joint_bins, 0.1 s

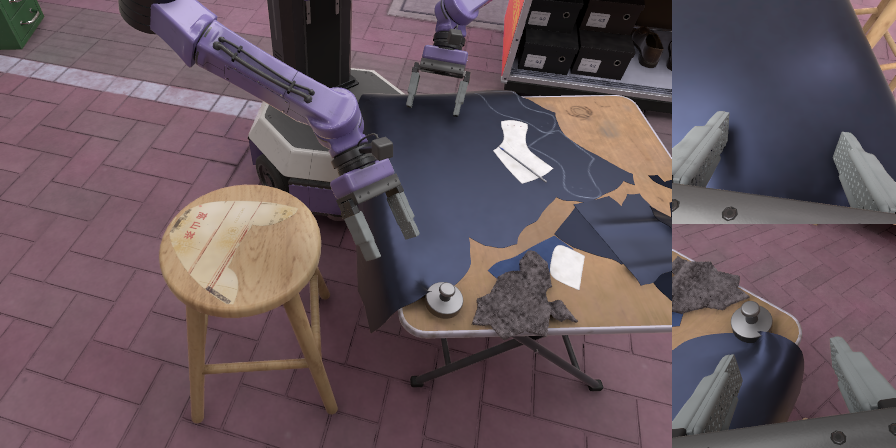R joints 86 64 70 98 16 43 52, 652 -353 90, 80 -6 -60, 10 -97 22, 80. L joints 69 46 69 130 3 51 46, 371 4 19, 41 -56 -72, -80 -59 0, 94. Torso joints 411. Camera 999 -701 712, -52 37 -77, 58 82 0

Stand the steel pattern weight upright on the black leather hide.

126 118 134 116 144 131 125 224 128 128 128 128 128 128 128 255 127
